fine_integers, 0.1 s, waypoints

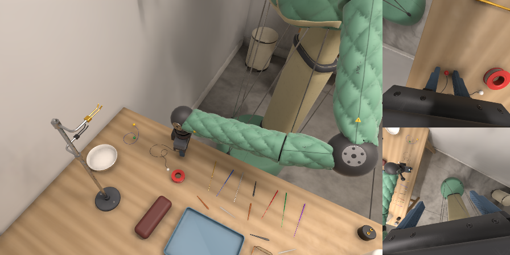R 443 39 562, 0 0 -100, 0 -100 0, 110. L 578 383 12, 0 0 -100, 42 91 0, 31. Camera 649 914 880, -11 -59 -80, -99 16 2
44288,3888,56212,31403,-11,-35,11000,57802,38282,1212,-6774,-30657,22,3053

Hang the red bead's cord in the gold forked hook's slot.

44348,3780,56208,31414,-12,-20,11000,57874,38248,1202,-6789,-30654,47,0
